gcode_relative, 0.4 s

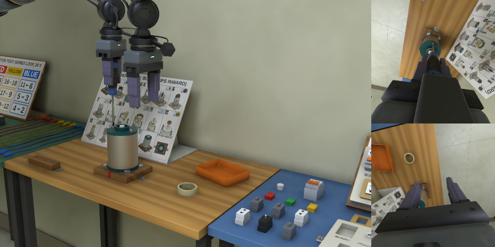R 385 -274 289, 1 0 -100, -93 -37 -1, 62. L 421 -5 294, -1 1 -100, 85 53 0, 30. Base. Camera -109 -1184 514, 54 80 -27, 83 -56 1

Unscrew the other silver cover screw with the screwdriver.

T2 G91 G1 X0.3 Y-0.1 Z0.1 A0.1 B-0.2 C51.4 S0.5
